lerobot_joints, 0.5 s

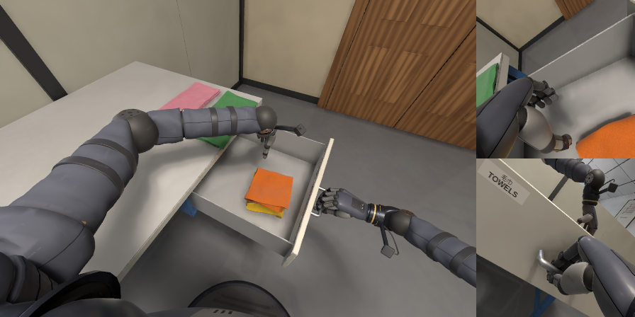R joints 34 57 -68 81 -15 48 60, 473 -193 666, 18 62 -77, 22 73 64, 0, tips 17 43 123, 21 53 126, 6 45 124, -13 49 123, -28 60 109. L joints 77 16 -92 78 49 -66 66, 633 13 751, -7 0 -100, -99 9 7, 63, tips 15 -8 124, 21 -86 125, 4 -86 125, -12 -86 122, -28 -89 109. Torso joints 572. Base. Head 12 50. Camera 129 19 1279, 63 13 -77, 21 -98 0
{"right_j1.pos": 33.6, "right_j2.pos": 57.1, "right_j3.pos": -68.5, "right_j4.pos": 81.2, "right_j5.pos": -15.0, "right_j6.pos": 47.7, "right_j7.pos": 60.1, "right_grip.pos": 0, "right_thumb_x.pos": 16.7, "right_thumb_y.pos": 43.0, "right_thumb_z.pos": 123.5, "right_index_x.pos": 21.2, "right_index_y.pos": 53.2, "right_index_z.pos": 126.4, "right_middle_x.pos": 6.0, "right_middle_y.pos": 45.4, "right_middle_z.pos": 124.0, "right_ring_x.pos": -12.6, "right_ring_y.pos": 49.5, "right_ring_z.pos": 122.6, "right_little_x.pos": -27.5, "right_little_y.pos": 59.8, "right_little_z.pos": 108.9, "left_j1.pos": 77.0, "left_j2.pos": 16.3, "left_j3.pos": -91.6, "left_j4.pos": 78.0, "left_j5.pos": 48.5, "left_j6.pos": -66.3, "left_j7.pos": 66.1, "left_grip.pos": 65, "left_thumb_x.pos": 14.9, "left_thumb_y.pos": -7.9, "left_thumb_z.pos": 124.1, "left_index_x.pos": 21.2, "left_index_y.pos": -85.5, "left_index_z.pos": 124.9, "left_middle_x.pos": 3.7, "left_middle_y.pos": -85.9, "left_middle_z.pos": 125.2, "left_ring_x.pos": -12.4, "left_ring_y.pos": -86.4, "left_ring_z.pos": 121.8, "left_little_x.pos": -27.6, "left_little_y.pos": -88.5, "left_little_z.pos": 109.3, "t1.pos": 572.4, "forward.pos": 0.0, "left.pos": 0.0, "turn_left.pos": 0.0, "pan.pos": 12.0, "tilt.pos": 49.9}

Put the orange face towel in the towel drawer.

{"right_j1.pos": 33.7, "right_j2.pos": 57.1, "right_j3.pos": -68.6, "right_j4.pos": 82.9, "right_j5.pos": -15.3, "right_j6.pos": 45.5, "right_j7.pos": 60.5, "right_grip.pos": 0, "right_thumb_x.pos": 19.4, "right_thumb_y.pos": 71.8, "right_thumb_z.pos": 108.1, "right_index_x.pos": 19.0, "right_index_y.pos": 31.4, "right_index_z.pos": 116.5, "right_middle_x.pos": 4.9, "right_middle_y.pos": 39.6, "right_middle_z.pos": 120.8, "right_ring_x.pos": -11.3, "right_ring_y.pos": 43.8, "right_ring_z.pos": 119.6, "right_little_x.pos": -26.8, "right_little_y.pos": 58.6, "right_little_z.pos": 108.8, "left_j1.pos": 77.0, "left_j2.pos": 16.7, "left_j3.pos": -91.5, "left_j4.pos": 78.4, "left_j5.pos": 48.5, "left_j6.pos": -66.3, "left_j7.pos": 66.0, "left_grip.pos": 65, "left_thumb_x.pos": 15.0, "left_thumb_y.pos": -7.7, "left_thumb_z.pos": 124.0, "left_index_x.pos": 21.2, "left_index_y.pos": -85.7, "left_index_z.pos": 124.9, "left_middle_x.pos": 3.7, "left_middle_y.pos": -86.1, "left_middle_z.pos": 125.2, "left_ring_x.pos": -12.3, "left_ring_y.pos": -86.6, "left_ring_z.pos": 121.8, "left_little_x.pos": -27.4, "left_little_y.pos": -88.2, "left_little_z.pos": 109.3, "t1.pos": 572.7, "forward.pos": -0.2, "left.pos": 0.0, "turn_left.pos": -0.2, "pan.pos": 12.0, "tilt.pos": 49.9}
